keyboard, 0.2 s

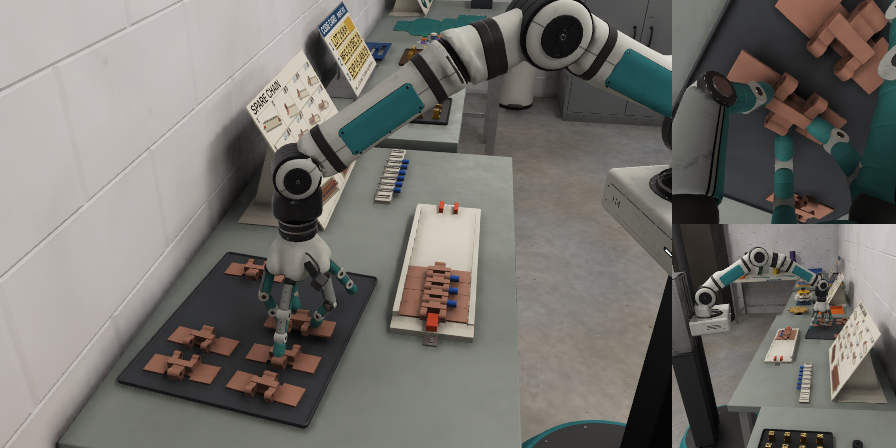R -67 667 866, -1 100 -5, -83 2 55, 41, tips 0 -28 147, 102 -33 138, 17 24 147, -16 23 146, -102 -33 138. Base. Camera 703, -1 50 87, 100 2 0

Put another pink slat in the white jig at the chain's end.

> d7 r17 w5 x15 little 2 0 1
